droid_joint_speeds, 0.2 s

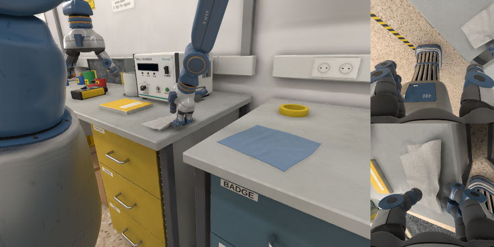R joints 53 43 19 114 51 3 60, 455 -338 926, 46 26 -85, -79 -33 -52, 33, tips 0 -29 116, 15 27 117, -15 27 117. L joints -43 49 -14 94 -8 49 129, 439 -85 1082, 0 0 -100, 0 -100 0, 115, tips 0 72 116, 15 -71 117, -15 -71 117. Torso joints 298. Camera -198 -318 1135, 93 -7 -35, -9 -100 -4

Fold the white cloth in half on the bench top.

[-1.02, -0.15, -1.24, -0.46, -0.97, 1.25, 0.40, 0.70, 0.000, 0.000, 0.000, 0.000, 0.000, 0.000, 0.000, 0.000, 0.000, -0.01, 0.00, 0.00, 0.00, 0.00, 0.01, 0.01, 0.00, 0.000, 0.000, 0.000, 0.000, 0.000, 0.000, 0.000, 0.000, 0.000, -0.002]
